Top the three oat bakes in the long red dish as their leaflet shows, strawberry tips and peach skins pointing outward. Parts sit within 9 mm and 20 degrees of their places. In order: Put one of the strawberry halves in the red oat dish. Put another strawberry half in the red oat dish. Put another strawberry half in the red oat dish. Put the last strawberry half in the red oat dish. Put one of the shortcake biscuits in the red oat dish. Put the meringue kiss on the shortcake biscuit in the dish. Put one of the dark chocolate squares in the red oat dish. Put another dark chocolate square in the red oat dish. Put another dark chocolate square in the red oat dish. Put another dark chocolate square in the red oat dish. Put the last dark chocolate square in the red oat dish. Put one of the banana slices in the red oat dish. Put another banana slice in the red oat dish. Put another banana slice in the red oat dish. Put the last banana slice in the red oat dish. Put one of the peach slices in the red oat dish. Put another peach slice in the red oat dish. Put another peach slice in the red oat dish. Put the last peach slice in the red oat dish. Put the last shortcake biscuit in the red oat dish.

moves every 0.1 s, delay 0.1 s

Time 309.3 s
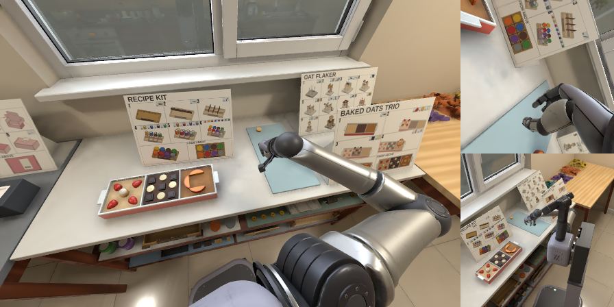C549 R539616346521597509460500592013t513521604i513557606m506537562r491534555e597582276 E474549

R563501525503490494500
R562505525503490494500
R560510524504490494500
R553518522504490495500
R545523518503491495500
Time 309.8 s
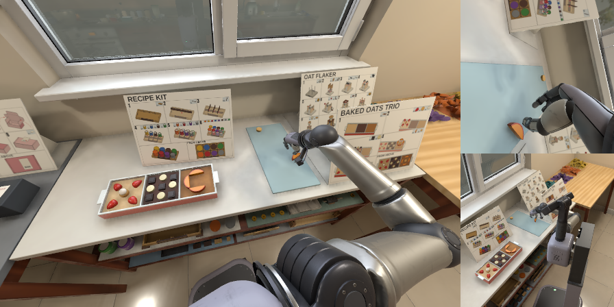C549 R567618357527595517446500584013t513521604i513557606m506537562r491534555e599588265 E474549

R531526512502494496500
R518523507502496497500
R507515503
hold
hold
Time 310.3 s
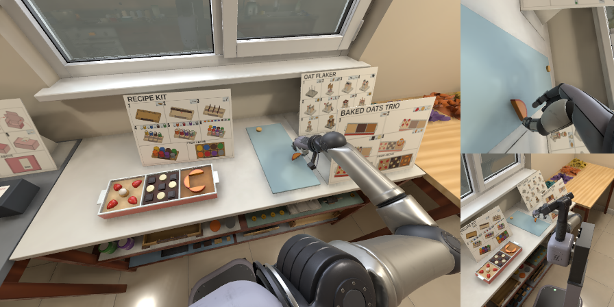C549 R578628361530593522440500580013t513521604i513557606m506537562r491534555e600589263 E474549

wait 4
R498499500
hold
hold
hold
R498505503500502500500t500497500i500504500
R496511506500504500500
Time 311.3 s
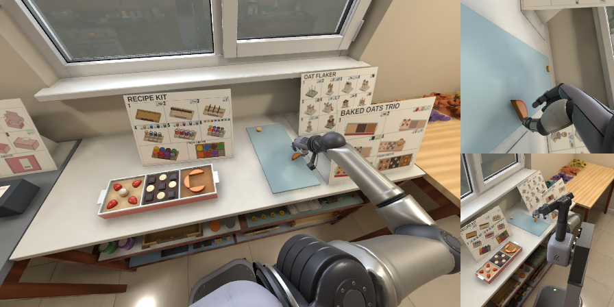C549 R578628361530593522440500580013t513521604i513557606m506537562r491534555e600589263 E474549

R496517506500504500500
R497519503
R499514500
hold
hold
